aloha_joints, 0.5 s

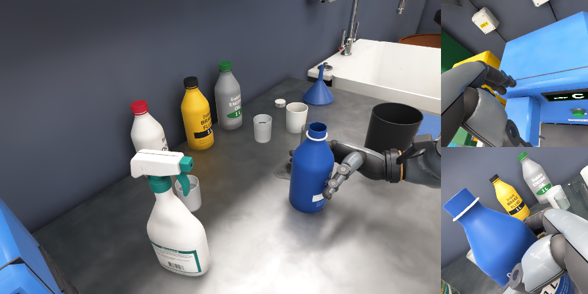R joints -29 12 54 115 89 -49 23, 346 -587 98, 84 48 -27, 50 -87 2, 96, tips 17 -14 121, 29 106 124, 6 107 125, -18 107 121. L joints 103 32 -66 72 -110 86 -119, 600 -92 337, 0 0 -100, -100 0 0, 96, tips 17 13 122, 29 -106 123, 6 -107 125, -18 -107 121. Torso joints 701. Camera 402 -146 492, 23 -77 -60, -97 -22 -9
[1.791, 0.556, -1.152, 1.251, -1.924, 1.510, -2.082, 1.00, 0.017, 0.013, 0.122, 0.029, -0.106, 0.123, 0.006, -0.107, 0.125, -0.018, -0.107, 0.121, -0.505, 0.205, 0.945, 2.003, 1.557, -0.850, 0.397, 1.00, 0.017, -0.014, 0.121, 0.029, 0.106, 0.124, 0.006, 0.107, 0.125, -0.018, 0.107, 0.121, 0.701]

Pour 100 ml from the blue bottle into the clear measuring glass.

[1.789, 0.558, -1.152, 1.254, -1.924, 1.509, -2.081, 1.00, 0.017, 0.013, 0.122, 0.029, -0.106, 0.123, 0.006, -0.107, 0.125, -0.018, -0.107, 0.121, -0.502, 0.211, 0.908, 1.864, 1.922, -0.780, 0.211, 1.00, 0.017, -0.013, 0.122, 0.029, 0.101, 0.125, 0.006, 0.107, 0.125, -0.018, 0.107, 0.121, 0.702]
